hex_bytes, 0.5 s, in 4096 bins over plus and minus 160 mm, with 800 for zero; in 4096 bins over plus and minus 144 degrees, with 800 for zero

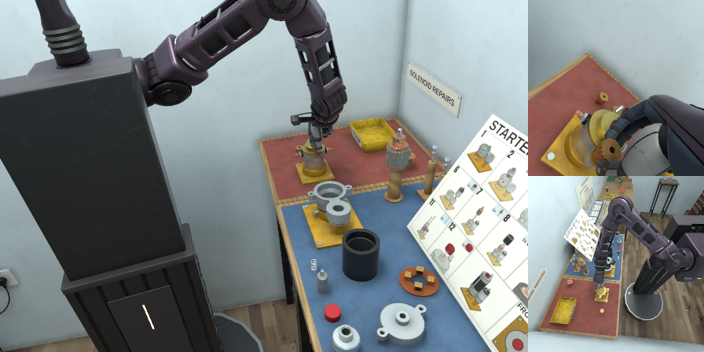R 84 532 906, 0 100 0, -9 0 100, 21, tips 12 23 105, 20 56 105, 6 56 106, -8 34 56, -18 32 50. Base. Camera 645, -6 56 83, 99 11 0

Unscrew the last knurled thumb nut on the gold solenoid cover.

7FD8017F8800802789F6E8148947CC7F07C87E67FE7A07DA8018037E08068007EE800800800
